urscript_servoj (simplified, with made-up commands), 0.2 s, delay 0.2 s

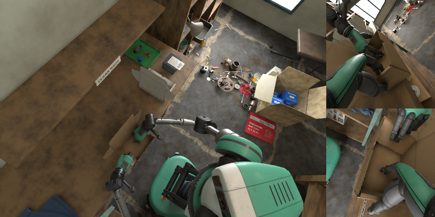R joints 37 25 -37 95 50 -91 -33, 468 -110 834, -9 -30 -95, 30 90 -31, 96, tips 15 -12 123, 23 103 125, 6 104 124, -10 40 66, -21 39 59. L joints 29 33 -31 101 73 -66 -67, 480 74 854, 29 -15 -94, 5 99 -14, 26, tips 16 -25 124, 24 -68 125, 6 -65 124, -10 -41 59, -22 -41 54. Torso joints 277. Base. Camera 356 120 1965, 9 -38 -92, -85 -52 13
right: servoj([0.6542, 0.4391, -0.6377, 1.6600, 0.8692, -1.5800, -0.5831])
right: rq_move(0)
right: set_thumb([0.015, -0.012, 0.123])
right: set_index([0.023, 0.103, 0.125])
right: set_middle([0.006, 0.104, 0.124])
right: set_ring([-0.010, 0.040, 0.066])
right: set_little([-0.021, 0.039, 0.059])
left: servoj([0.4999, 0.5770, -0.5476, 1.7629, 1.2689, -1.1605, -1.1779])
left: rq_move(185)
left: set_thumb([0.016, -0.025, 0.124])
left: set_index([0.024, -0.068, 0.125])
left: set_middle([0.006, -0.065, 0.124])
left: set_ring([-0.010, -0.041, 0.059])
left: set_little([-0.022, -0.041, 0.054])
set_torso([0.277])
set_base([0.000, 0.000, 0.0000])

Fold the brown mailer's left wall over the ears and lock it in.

right: servoj([0.6625, 0.4302, -0.6613, 1.6318, 0.8494, -1.5916, -0.5805])
right: set_thumb([0.015, -0.010, 0.124])
right: set_index([0.023, 0.105, 0.125])
right: set_middle([0.006, 0.103, 0.126])
right: set_little([-0.021, 0.040, 0.059])
left: servoj([0.4735, 0.5987, -0.6029, 1.8389, 1.0836, -1.0993, -1.1362])
left: rq_move(189)
left: set_thumb([0.016, -0.026, 0.124])
left: set_index([0.023, -0.066, 0.125])
left: set_middle([0.006, -0.066, 0.125])
left: set_ring([-0.010, -0.042, 0.060])
left: set_little([-0.022, -0.040, 0.054])
set_base([0.000, 0.000, 0.0003])
